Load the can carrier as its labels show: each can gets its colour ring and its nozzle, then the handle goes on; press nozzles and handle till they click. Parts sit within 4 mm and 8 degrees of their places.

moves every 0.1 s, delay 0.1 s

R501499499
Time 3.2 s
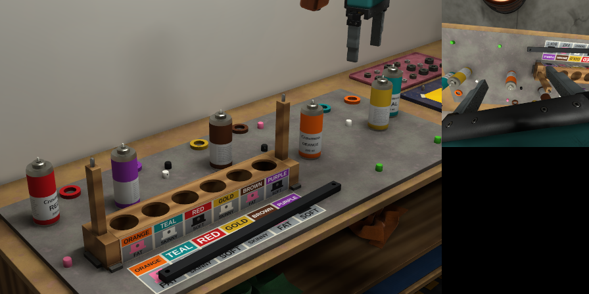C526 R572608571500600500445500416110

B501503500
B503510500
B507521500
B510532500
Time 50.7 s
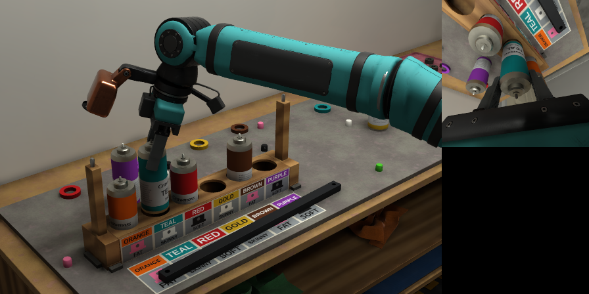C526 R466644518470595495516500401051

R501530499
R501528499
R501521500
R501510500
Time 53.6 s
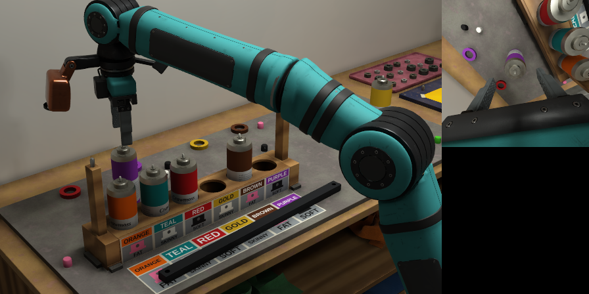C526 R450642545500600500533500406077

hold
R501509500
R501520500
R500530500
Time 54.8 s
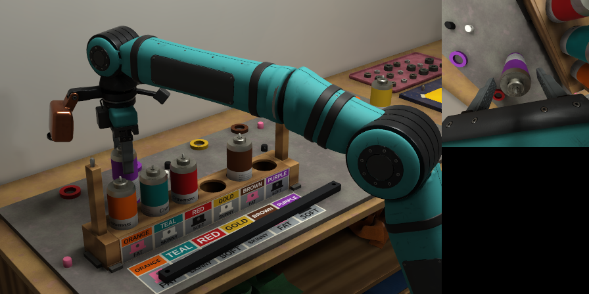C526 R450657545500600500533500406077

R501499500500500500460
R501499500500500500460
R501499500500500500460
R501499499500500500460
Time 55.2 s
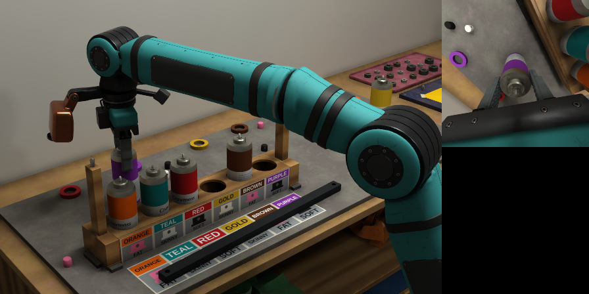C526 R450657545500600500533500406050

R501499499500500500490
R501499499500500500490
R501499499500500500490
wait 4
R501489500
R503477500
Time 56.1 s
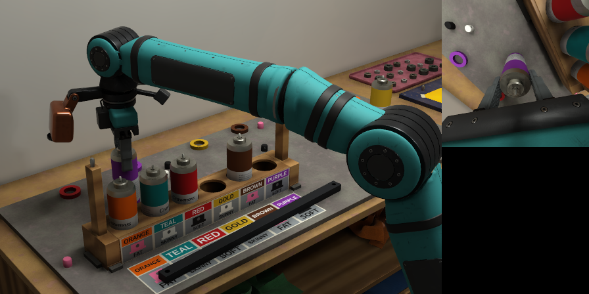C526 R450657545500600500533500406050

R510460502500499500500
R519448504500497500500
R532444507500496500500
R541447509500494500500
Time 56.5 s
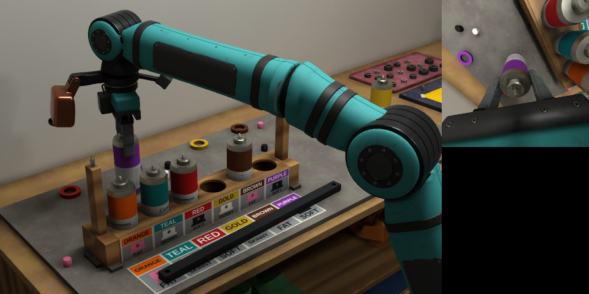C526 R454645546500600500535500406050

R549454511500493500500
R554460512501493500500
R558465513501493500500
R560468513500492500500
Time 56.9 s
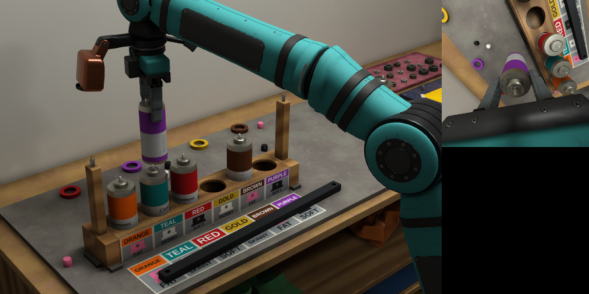C526 R470630550500600500542500409050

R561470513500491500500
R561472513500491499500
R562474514500492499500
R563478514500492499500
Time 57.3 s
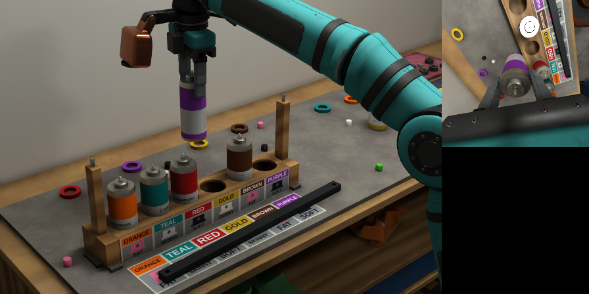C526 R490620555500600500551500414050

R563486514500492500500
R561497513501492500500
R554514512501493500500
R544529510500494500500
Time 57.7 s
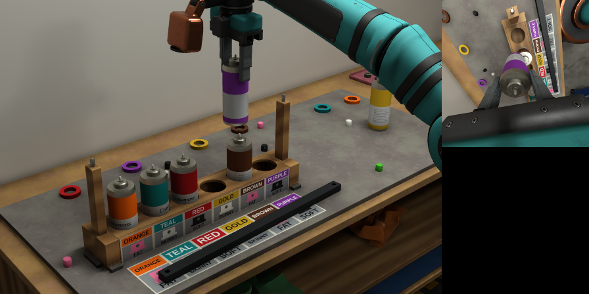C526 R511616560499600500559500419050

R530545506500496499500
R518553503500497499500
R508548500
R503536499
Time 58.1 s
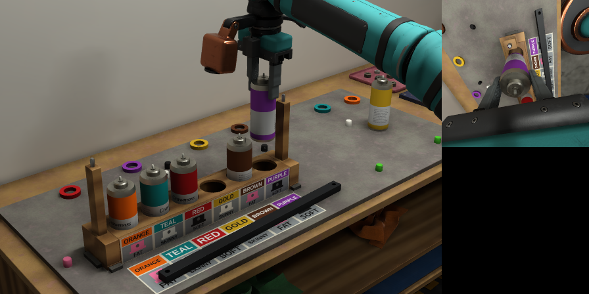C526 R521632563500600500563500422050

R501519498
R501507498
hold
hold
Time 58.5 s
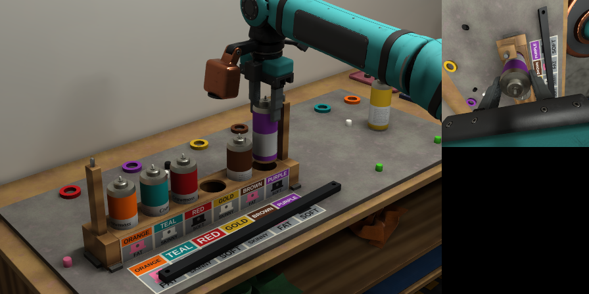C526 R522640562500600500563500423050

hold
hold
hold
R500498498
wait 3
R500503499
R500508499
R500515499
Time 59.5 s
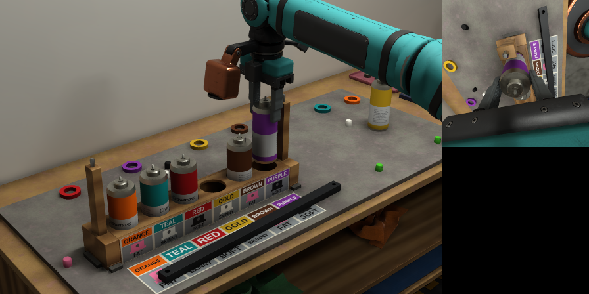C526 R522640562500600500563500423050

R500520499
R500526498
R500530499
R501527498
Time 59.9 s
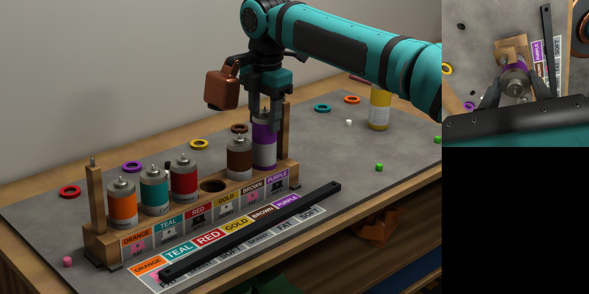C526 R521648562500600500563500423050

R501521499
hold
R500504499
hold
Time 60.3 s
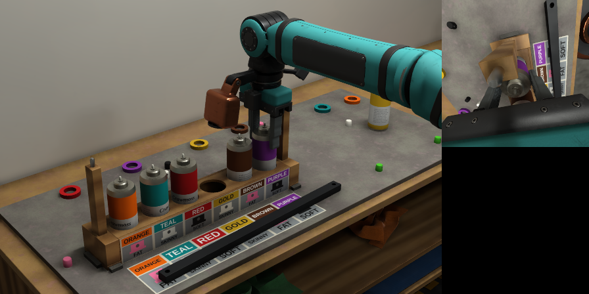C526 R522655562500600500563500423050

hold
R500499499500500500511
hold
hold
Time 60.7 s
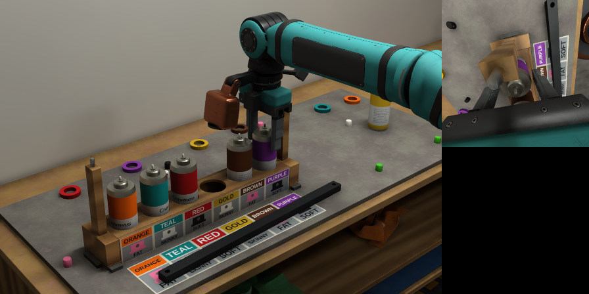C526 R521655562500600500563500423061

R501499498
R501493498
R501483499
R502467501
R505452504500501501500
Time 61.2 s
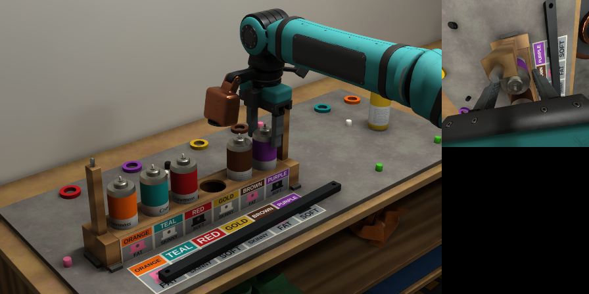C526 R522651562500600500563500423061

R512446510500502500500
R522448520500503500500
R533460531500504500500
R542473540500505500500
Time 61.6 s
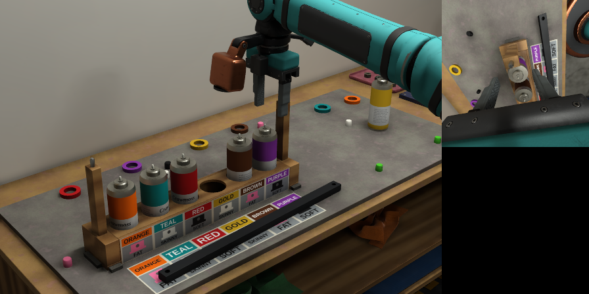C526 R528634569500600500561500421061

R548486545500506500504
R550496548500506499500
R550503548501507499505
R550506548501507499500
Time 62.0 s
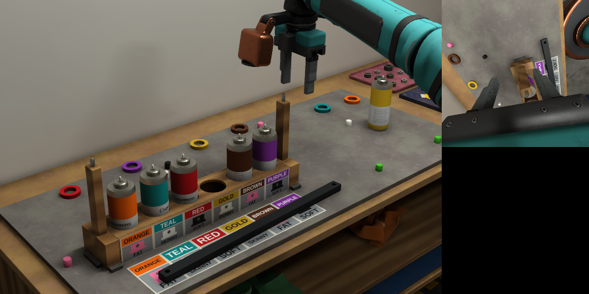C526 R544631585500600499555500417070

R550508548501507500505
R551508548501506500500
R551509548500506500500
R550508548500506499500
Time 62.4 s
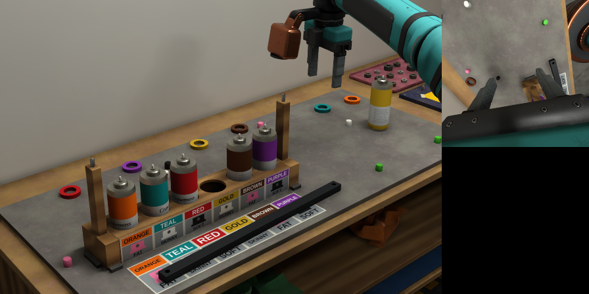C526 R561634601499600500549500413075

R550509548500506499500
R550508548501506499500
R550508547501507499503
R550508547501507499500
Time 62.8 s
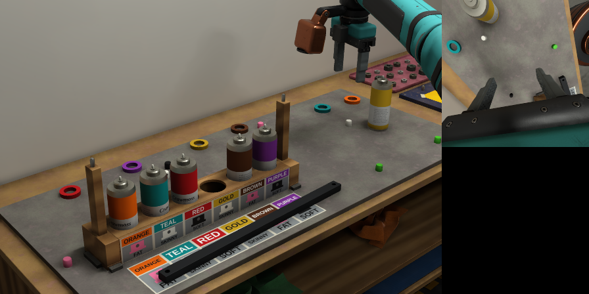C526 R578637618500600500542500409077

R550508547501507500500
R549508547500506500500
R544507541500505500500
R534505533500504499500
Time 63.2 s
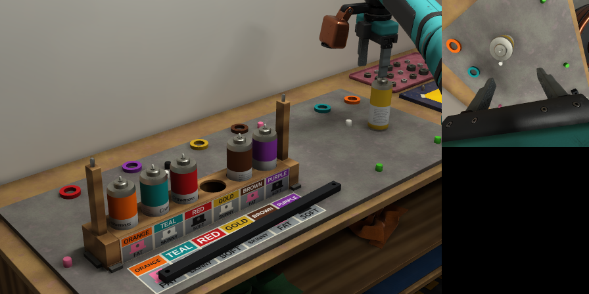C526 R594641634499600499535500406078

R523503521501503499500
hold
hold
hold
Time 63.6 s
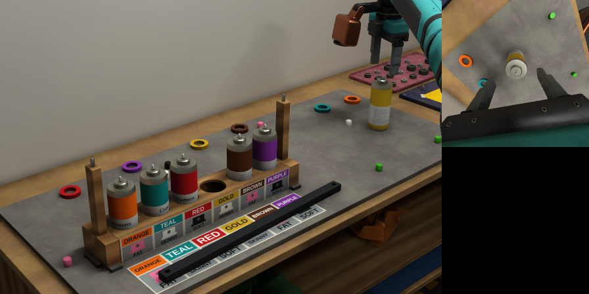C526 R600642640500600500533500406078

hold
hold
R500508498
R500519497
R500529497
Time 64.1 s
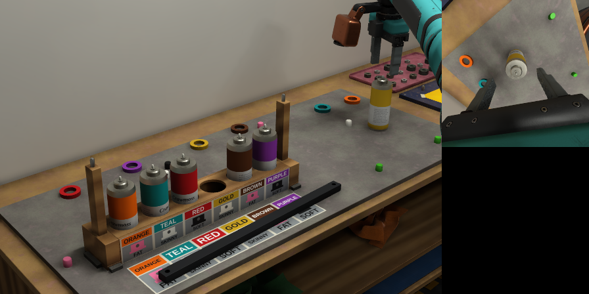C526 R600643640500600500533500406078

R500532497
R500527498
R500519498
R500512498
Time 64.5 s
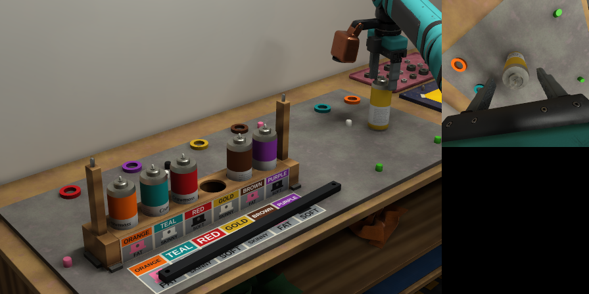C526 R600654640500600500533500406078

R500509498
hold
hold
hold
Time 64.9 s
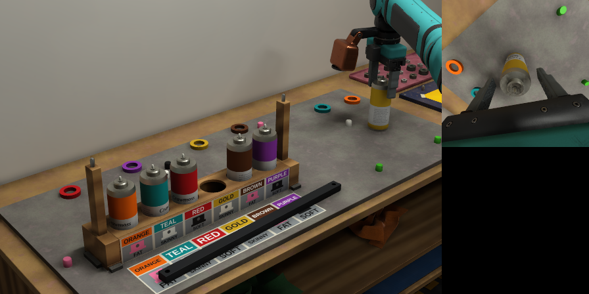C526 R600657639500600500533500406078

R500498499500500500460
R500499499500500500460
R500499499500500500460
R501499499500500500460
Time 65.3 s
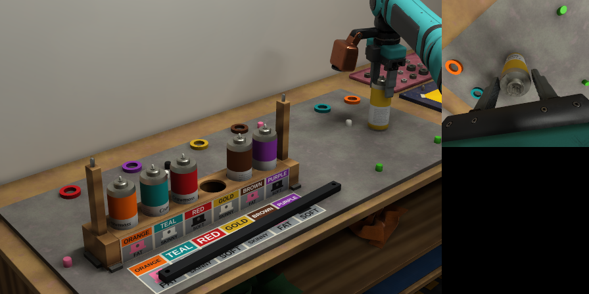C526 R600657640500600500533500406051

R501499499500500500490
R501499499500500500490
R500499498500500500490
hold
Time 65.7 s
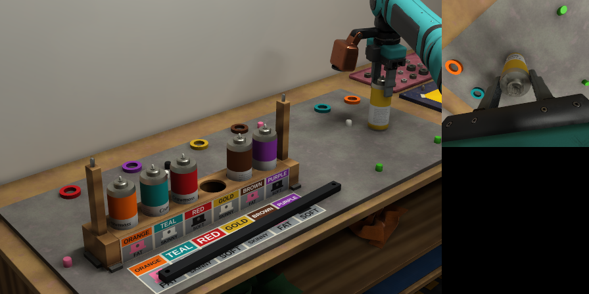C526 R600657640500600500533500406051

hold
hold
hold
R500493494
R498488488
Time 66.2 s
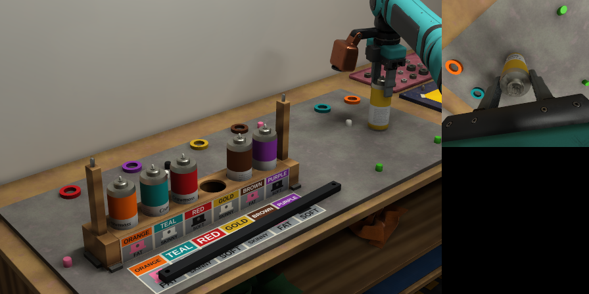C526 R600657639500600500533500406051

R494483472
R490481457
R486479445
R483478439
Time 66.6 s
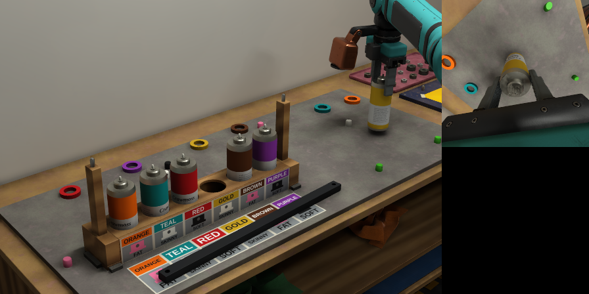C526 R597652628500600500533500406051

R479478438
R477478438
R475477439
R472477440
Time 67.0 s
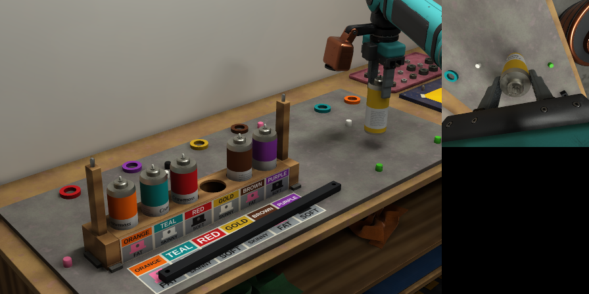C526 R589645607500600500533500406051

R470477441
R467477442
R465477445
R462477447
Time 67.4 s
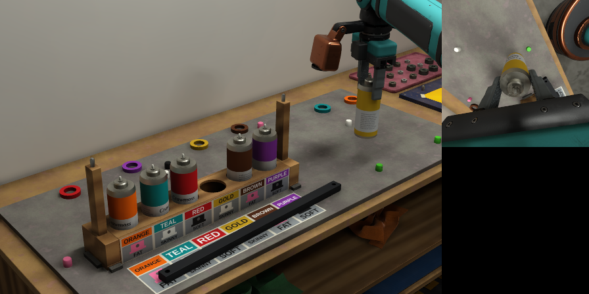C526 R578638588500600500533500406051

R459476449
R457476450
R454476453
R452476456
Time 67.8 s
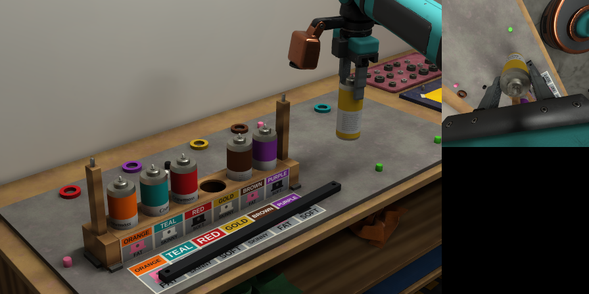C526 R564630571500600500533500406051

R449476459
R447476461
R445476463
R444476466
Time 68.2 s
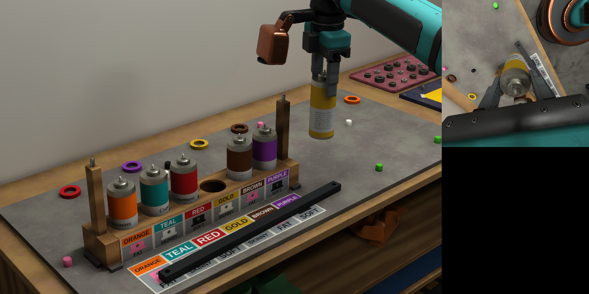C526 R546623558501600500533500406051

R442477469
R440478472
R438481475
R437485477
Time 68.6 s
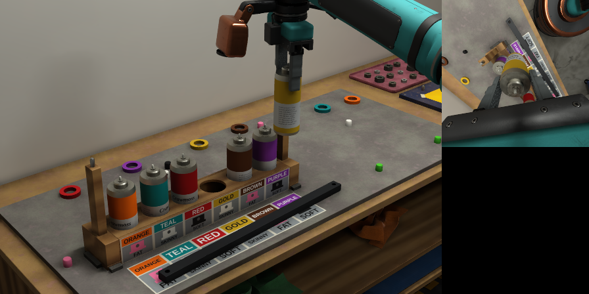C526 R526616548500600500533500406051

R436493479
R436503482
R441519485
R449534489
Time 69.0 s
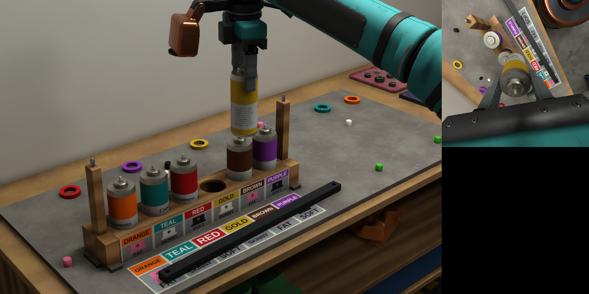C526 R505616542501600500533500406051

R464547493
R478554496
R490549498
R496538499
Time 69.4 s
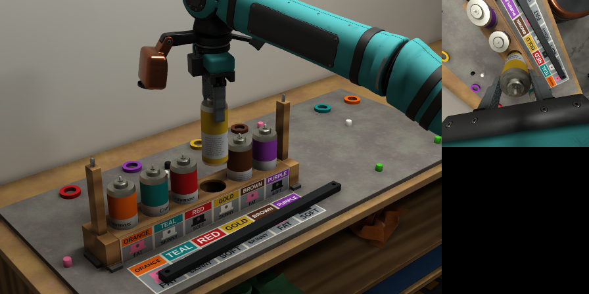C526 R495633540500600500533500406051

R499521500
R500509500
hold
hold
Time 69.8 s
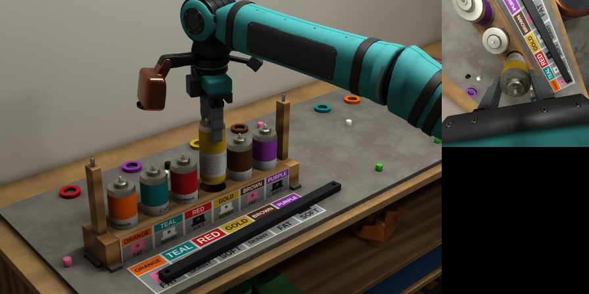C526 R495639540500600500533500406051

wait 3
R501499500
hold
hold
R501503499
R501508499
R501515500
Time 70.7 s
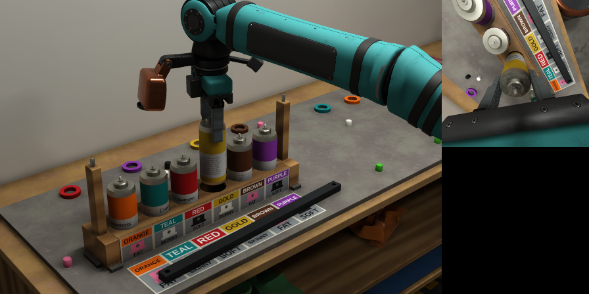C526 R495640540500600500533500406051

R500520500
R501526500
R501530499
R501527499
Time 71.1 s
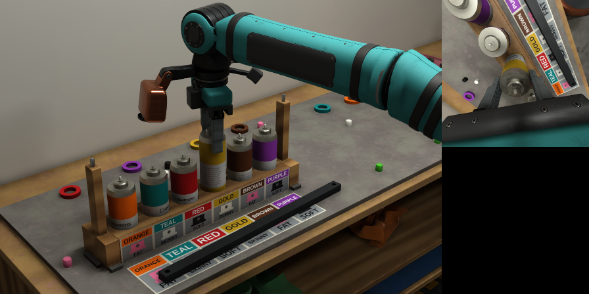C526 R495648540500600500533500406051

R501520499
R501511499
hold
hold
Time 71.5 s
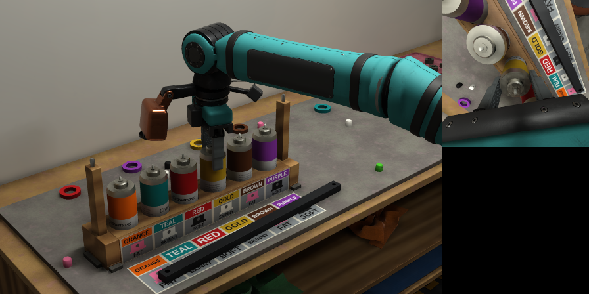C526 R495655540500600500533500406051

hold
R501500499500500500510
hold
hold
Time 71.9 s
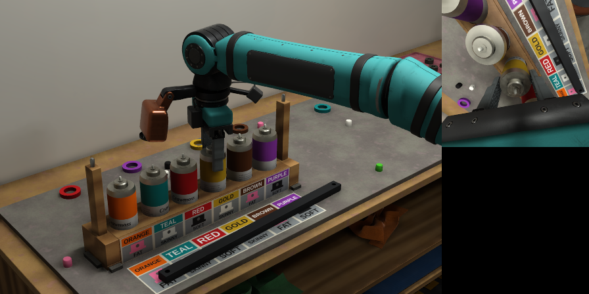C526 R495655540500600500533500406061

hold
R500493499
R500482499
R501469502
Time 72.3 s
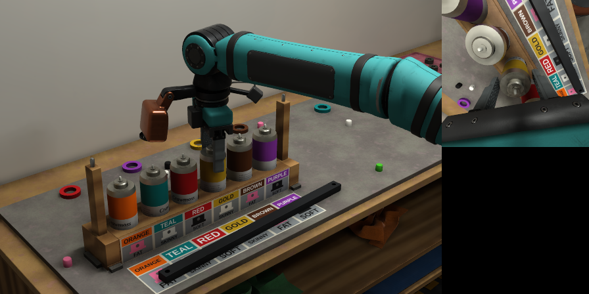C526 R495654540500600500533500406061

R502458508
R504459521
R507470538
R509487553
